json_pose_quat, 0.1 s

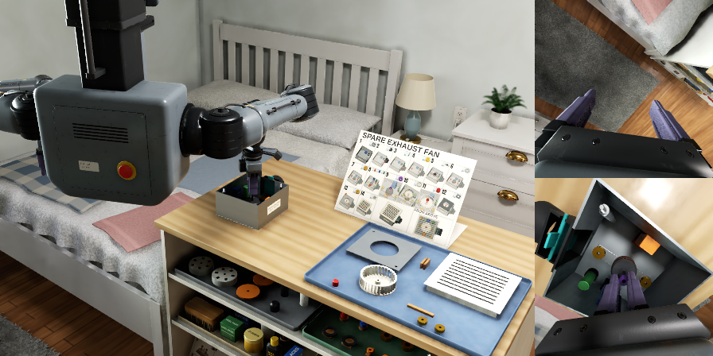R 541 -204 86, 0 -1 -100, -92 -40 0, 16. L 331 401 181, 1 0 -100, 0 -100 0, 94. Base. Camera -1196 -618 1004, 88 18 -44, 21 -98 2
{"right": {"position": [0.541, -0.204, 0.086], "rotation": [0.001, 0.836, -0.549, 0.003], "gripper": 0.016}, "left": {"position": [0.331, 0.401, 0.181], "rotation": [0.000, -1.000, 0.002, -0.004], "gripper": 0.094}, "base": [0.000, 0.000, 0.000]}

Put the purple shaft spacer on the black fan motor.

{"right": {"position": [0.541, -0.204, 0.083], "gripper": 0.000}}
